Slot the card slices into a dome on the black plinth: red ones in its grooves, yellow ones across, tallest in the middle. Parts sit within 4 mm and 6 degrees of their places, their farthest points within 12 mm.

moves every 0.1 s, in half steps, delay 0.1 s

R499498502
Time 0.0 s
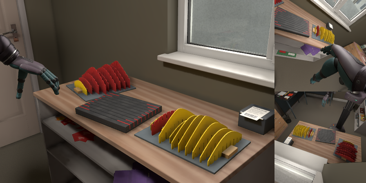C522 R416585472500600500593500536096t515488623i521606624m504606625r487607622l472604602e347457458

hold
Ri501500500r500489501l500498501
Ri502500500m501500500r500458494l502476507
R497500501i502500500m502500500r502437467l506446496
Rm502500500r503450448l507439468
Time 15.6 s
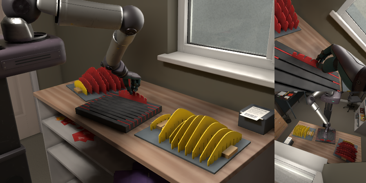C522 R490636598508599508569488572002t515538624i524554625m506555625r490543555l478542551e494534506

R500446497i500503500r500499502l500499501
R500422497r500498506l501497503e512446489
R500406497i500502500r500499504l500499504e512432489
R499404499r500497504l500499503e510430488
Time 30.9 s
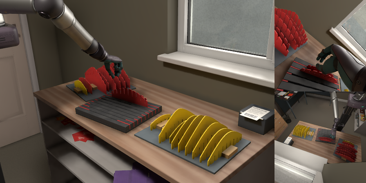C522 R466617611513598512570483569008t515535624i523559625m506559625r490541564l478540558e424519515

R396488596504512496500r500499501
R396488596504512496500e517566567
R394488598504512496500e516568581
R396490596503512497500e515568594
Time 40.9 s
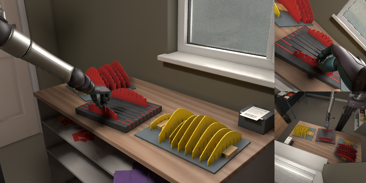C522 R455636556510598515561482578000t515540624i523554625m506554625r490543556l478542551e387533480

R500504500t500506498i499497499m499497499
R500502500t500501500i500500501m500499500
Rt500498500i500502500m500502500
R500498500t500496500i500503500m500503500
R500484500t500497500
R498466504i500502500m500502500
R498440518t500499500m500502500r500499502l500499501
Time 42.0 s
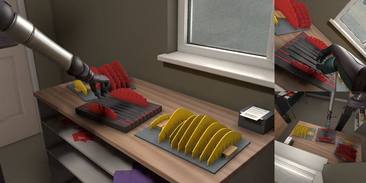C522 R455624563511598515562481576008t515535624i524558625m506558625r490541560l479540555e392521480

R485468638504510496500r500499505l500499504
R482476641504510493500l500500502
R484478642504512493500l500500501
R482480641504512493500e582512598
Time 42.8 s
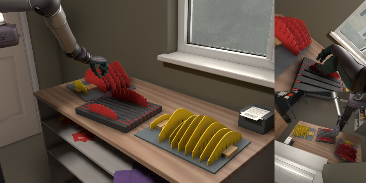C522 R451615610520596518570473566008t515535624i524559625m506558625r490540566l479539559e422515511

R482480641504512493500m500501500
R482480641504512493500
R482478641504512493500e529532630
R482480641504510493500e521530632
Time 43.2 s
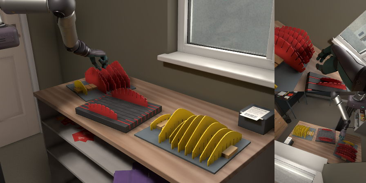C522 R449612634524595519574469560009t515535624i524559625m506559625r490540566l479539559e431520532

R482482641506510494500e511532636
R484486640506512494500e502534633
R484492637506512494500e492538634
R485514621504510496500e484544620
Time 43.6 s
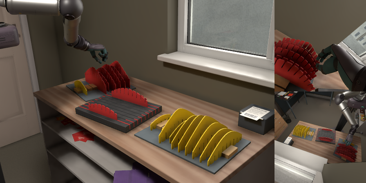C522 R446609658528594520576465555009t515535624i524559625m506559625r490540566l479539559e433525554

R486536599503508494500e477552604
R491548563e478550570
R494546531
R500530508
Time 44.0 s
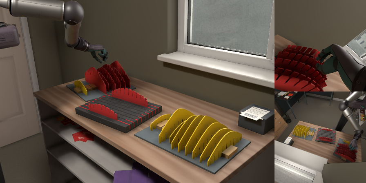C522 R445615674531593520578463551009t515535624i524559625m506559625r490540566l479539559e430532573

hold
hold
hold
hold
hold
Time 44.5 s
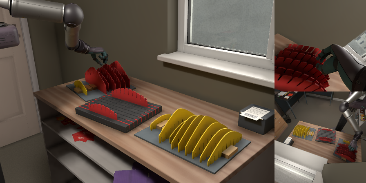C522 R445618675532593520578462551009t515535624i524559625m506559625r490540566l479539559e429535575

hold
R499498496
hold
hold
R500498497
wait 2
R497508497501502501500
R497518497
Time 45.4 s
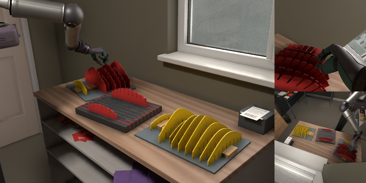C522 R445618674532593520578462551009t515535624i524559625m506559625r490540566l479539559e429535574

R497532497
R497542497
R497542497
R499534499t500503500i500495500m500496500e490528504
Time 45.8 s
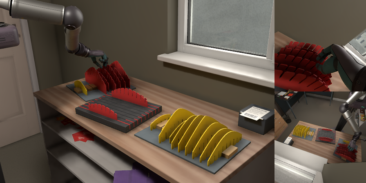C522 R444624674531593520578463550009t515535624i524559625m506559625r490540566l479539559e428538575

R499522499
R500510497t500503501i500494500m500495501
Rt500503500i500495499m500495500
Rt500499500i500498500m500495500
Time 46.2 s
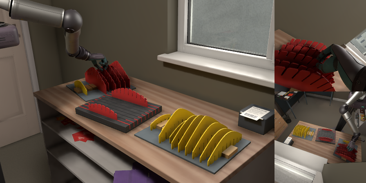C522 R444628674531593520578463550002t515538625i524554626m506555626r490540566l479539559e427542576

Rt501505498i499497499m500498498r500500499
Rt501511496i499495498m500497497r500500497l500500497
Rt501515495i498494497m499496497l501500497
Rr500500497
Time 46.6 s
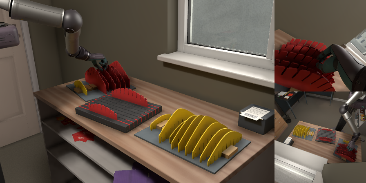C522 R444628674531593520578463550000t515539624i524553625m507553625r491540564l478539558e427542576

R499492499i498493497m499495497r500500497l501501498
R499480499499500501500m500494497l501500498
R501462499496500507500r500500497l500500498
R503442500491500514500r500500497l500500498
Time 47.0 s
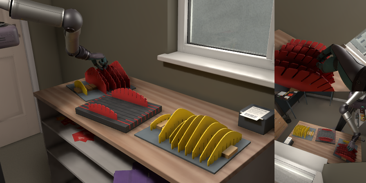C522 R444626674531593520578463550000t515540624i523553625m506554625r491540561l479540555e427541576

R506426500485500522500e519432493
R504416502482500528500r499501498l500501498
R503418500484500526500
R500424500488498519500
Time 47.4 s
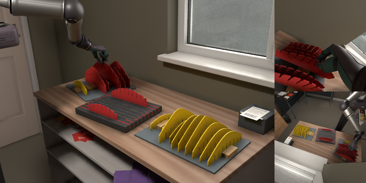C522 R445615674519597512582478552000t515539624i523552625m507553625r490540558l479540553e430531574

R505426485i499494498m499495498r500501499l500501499
R515418464498496504500e513438455
R527416433499494501500
R539426405500490500500r500501499e513438389
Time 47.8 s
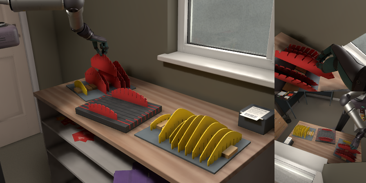C522 R446602671513599509583485554000t515539624i524552625m506554625r490541557l478541552e432519571

R545442385500488500500e506444370
R551458374500488500500e496450366
R551472371500488500500r500501499l500500499e488456368
R553482370500486500500e478456372
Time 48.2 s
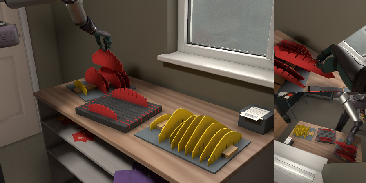C522 R454592653512599509579485559000t515539624i524552625m506554625r490542556l478542551e433509552

R553488370500486500500e471456376
R554494368500486500500e465454390
R554496368500486500500e460454400
R553502367499486501500e458454413
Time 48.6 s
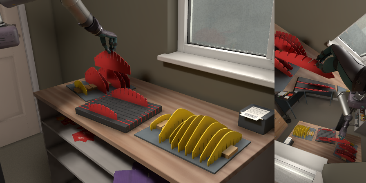C522 R463591631511599510574485566000t515539624i524552625m506554625r490543556l478542551e429502531

R552508368499488501500e459456428
R553512370500488500500
R551522371500488500500
R551534374500486500500
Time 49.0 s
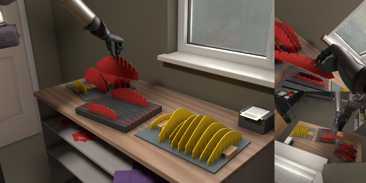C522 R473592609510599511569485571000t515539624i524552625m506554625r490543556l478542551e422494517

R547552387500488500500
R538570406500490500500
R524576433500494500500
R512568461
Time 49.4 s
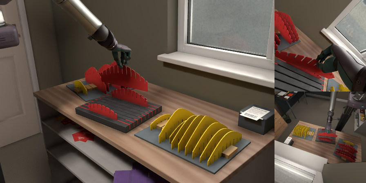C522 R481601590509599512564485576000t515539624i524552625m506554625r490543556l478542551e420492513

R503546483
R499524496
hold
hold
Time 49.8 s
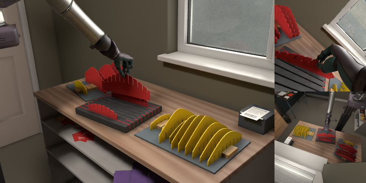C522 R482609587509599512563485576000t515539624i524552625m506554625r490543556l478542551e420500511

hold
hold
hold
R496496501
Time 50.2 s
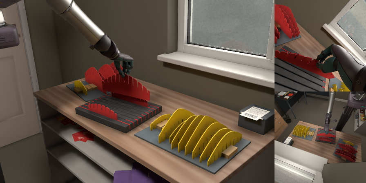C522 R482610587509599512563485576000t515539624i524552625m506554625r490543556l478542551e420501511

R494496503
hold
hold
hold
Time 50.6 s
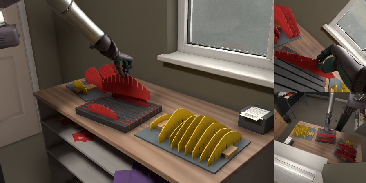C522 R482609587509599512563485576000t515539624i524552625m506554625r490543556l478542551e420501511

R497500500500502500500
R500504500500506500500
R500514500501510499500
R501524499503512500500
R500536497503510500500
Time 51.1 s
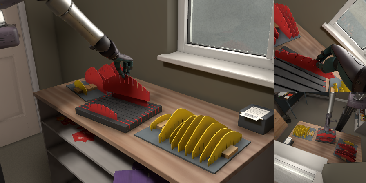C522 R482611587510599512566485574000t515539624i524552625m506554625r490543556l478542551e420503510

R499544499
R497544500
R496534501t502514495
R497520500
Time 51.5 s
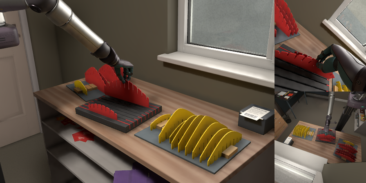C522 R482618587510599512568484571000t515539624i524552625m506554625r490543556l478542551e420512507

hold
hold
hold
R497500500
R496502498499502499500
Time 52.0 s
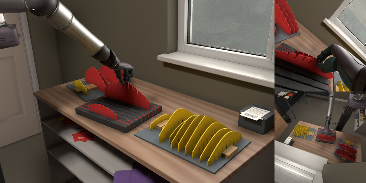C522 R482620587510599512568484571000t515540624i524552625m506554625r490543556l478542551e420515507

R496510498
R494516500
R491518505
R487514510
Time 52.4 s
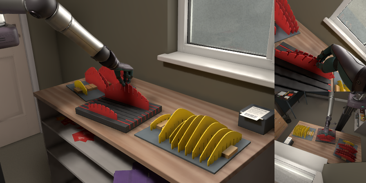C522 R482622587510599512569484571000t515540624i524552625m506554625r490543556l478542551e419517506

R488514508
R491518505
R497522500
R503522494
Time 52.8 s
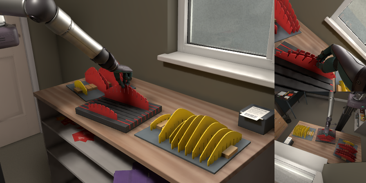C522 R481624588511599512569484571000t515540624i524552625m506554625r490543556l478542551e419521506

R504518493
hold
hold
Rt502513495i498493497m500496498
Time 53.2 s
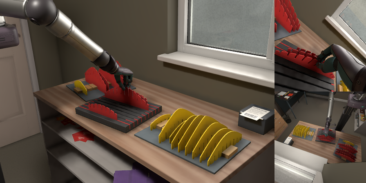C522 R482627587511599512569484571000t515540624i524552625m506554625r490543556l478542551e419523506

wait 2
Rt501507498i499496499m500498499
R499500499t500499500i500499500m500499500
Rt500497500i500502500m500502500
R497496500t500496500i500504500m500504500
R499484501
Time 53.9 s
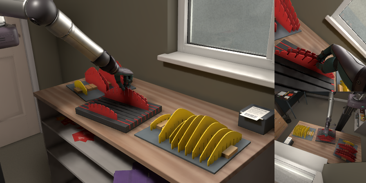C522 R482627587511599512569484571002t515538624i524554625m506555625r490543556l478542551e419522506

R497464503i500503500r500500501
R493440513499500501500i500503500r500497503l500499501e503448500
R482424528497502503500m500501500r500498506l501498505e508430512
R466426560496504507500r500499504l500499504e518434530
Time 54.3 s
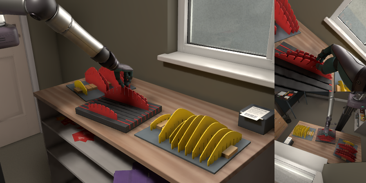C522 R481621588510599511569485571007t515536624i524558625m506558625r490541558l478541551e419518506

R452442589493506510500t500499501r500500503l501499506e527448549
R442464613491508511500r500500502
R436478624490510512500l501499504
R434488628488510514500r500500502l500500502e544494599
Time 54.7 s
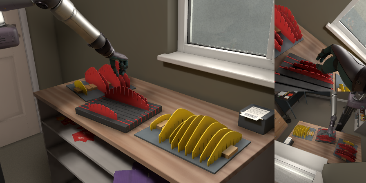C522 R474612603505600507572491569009t515535625i524559625m506559625r490540562l479539558e423509513

R434490628488510514500r500500502e542492609
R433490627487510512500r500500502e538494616
R433490627487510512500r500500502e532498621
R434490628488510514500e526502629
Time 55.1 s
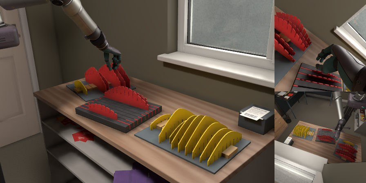C522 R463610624497600500577502564009t515535625i524559625m506559625r490540565l479539559e430508530

R434492628488510514500e518504629
R434490628490510512500e511510630
R433492627490508512500e502512633
R433492627490508512500e494514633
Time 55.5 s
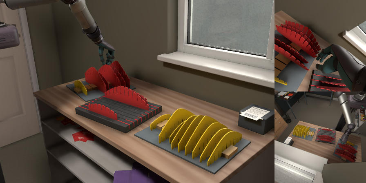C522 R452609646489599494580512559009t515535625i524559625m506559625r490540566l479539559e433509551

R436500624490510512500e485522633
R443518609491508511500e481536620
R454536588491506508500e478542601
R469548554494504506500e481544570
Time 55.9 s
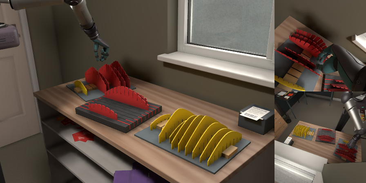C522 R442610666482598488581522554009t515535625i524559625m506559625r490540566l479539559e432512573

R484548526
R494530508
hold
hold
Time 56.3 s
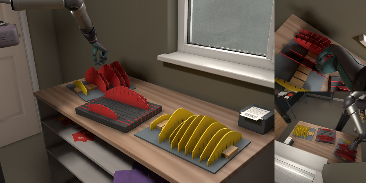C522 R439617671480597486582524552009t515535625i524559625m506559625r490540566l479539559e429518582

R500500497
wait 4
R502498496
hold
hold
